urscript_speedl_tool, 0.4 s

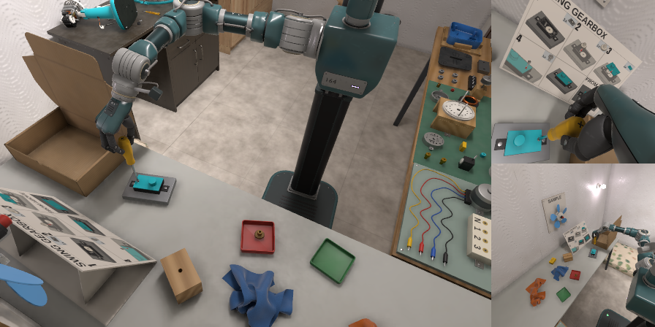R -308 649 604, 3 100 1, -60 3 -80, 22, tips 15 26 124, 23 63 125, 6 64 125, -10 43 56, -22 42 51. Base. Camera 1645, 4 76 65, 100 -5 0

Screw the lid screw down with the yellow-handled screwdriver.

speedl(in_tool([-0.003, 0.000, 0.009, -0.03, 0.03, 1.29]), a=5)
rq_move(237)
set_thumb([0.000, 0.000, 0.000])
set_index([0.000, 0.000, 0.000])
set_middle([0.000, 0.000, 0.000])
set_ring([0.000, 0.000, 0.000])
set_little([0.000, 0.000, 0.000])
set_base([0.000, 0.000, 0.000])
